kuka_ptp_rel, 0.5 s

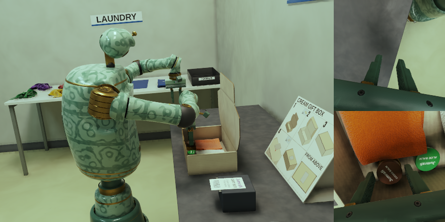R joints 80 -6 -89 82 108 -111 124, 396 104 50, 0 -1 -100, -1 -100 1, 58. L joints 105 82 -88 129 138 -119 -2, 348 353 198, 0 -1 -100, -100 0 0, 30. Torso joints 337. Base. Camera 300 -1398 638, -1 96 -27, 100 -2 -8

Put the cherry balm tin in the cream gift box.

R: PTP_REL {A1 8.03, A2 2.35, A3 2.03, A4 4.62, A5 9.63, A6 -3.35, A7 3.31}
R: GRIP(67.9)
L: PTP_REL {A1 0.01, A2 -0.06, A3 0.00, A4 -0.01, A5 0.01, A6 -0.02, A7 0.05}
